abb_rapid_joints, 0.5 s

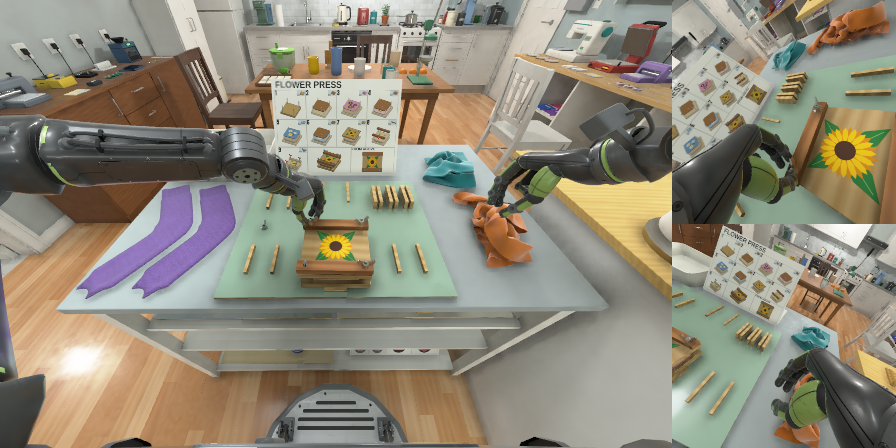R joints 124 84 -101 121 93 -71 43, 417 -311 981, -1 26 -97, 100 1 0, 16, tips 15 31 124, 24 62 126, 6 62 125, -10 40 66, -22 39 59. L joints 113 37 -111 111 80 -49 42, 479 61 892, 0 1 -100, -79 62 1, 16, tips 16 -31 125, 24 -63 125, 6 -62 126, -10 -40 66, -22 -39 60. Torso joints 287. Base. Head 0 46. Camera 102 -2 1257, 70 0 -72, 0 -100 0
T_ROB_R: MoveAbsJ [124.2,84.3,-100.8,120.7,92.5,-70.8,43.2], vmax, fine, tool0;
T_ROB_R: g_MoveTo 15.8;
T_ROB_R: Set_thumb [15.2,31.4,124.3];
T_ROB_R: Set_index [23.6,62.1,125.6];
T_ROB_R: Set_middle [6.1,62.3,125.3];
T_ROB_R: Set_ring [-9.7,40.4,66.3];
T_ROB_R: Set_little [-21.6,39.3,59.2];
T_ROB_L: MoveAbsJ [113.4,37.5,-110.5,111.5,80.4,-48.7,42.5], vmax, fine, tool0;
T_ROB_L: g_MoveTo 16.5;
T_ROB_L: Set_thumb [16.3,-31.3,124.8];
T_ROB_L: Set_index [23.8,-63.4,125.2];
T_ROB_L: Set_middle [6.0,-62.2,125.5];
T_ROB_L: Set_ring [-9.8,-40.3,65.8];
T_ROB_L: Set_little [-21.6,-38.6,59.6];
Set_torso [287.1];
Set_base [0.0,0.0,0.0];
Set_head [-0.1,45.9];

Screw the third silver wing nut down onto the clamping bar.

T_ROB_R: MoveAbsJ [124.3,84.2,-100.8,120.6,92.6,-70.9,43.1], vmax, fine, tool0;
T_ROB_R: Set_thumb [15.7,31.9,124.4];
T_ROB_R: Set_index [23.9,62.7,125.0];
T_ROB_R: Set_middle [6.3,62.5,125.7];
T_ROB_R: Set_ring [-9.7,40.4,66.6];
T_ROB_R: Set_little [-21.4,39.3,59.2];
T_ROB_L: MoveAbsJ [95.1,36.9,-89.1,92.9,112.0,-61.5,-31.4], vmax, fine, tool0;
T_ROB_L: g_MoveTo 15.2;
T_ROB_L: Set_thumb [13.3,-31.6,124.2];
T_ROB_L: Set_index [23.8,-61.4,125.2];
T_ROB_L: Set_ring [-9.9,-40.3,65.4];
T_ROB_L: Set_little [-21.4,-38.6,59.7];
Set_base [-0.1,-0.1,0.0];
Set_head [0.0,45.9];
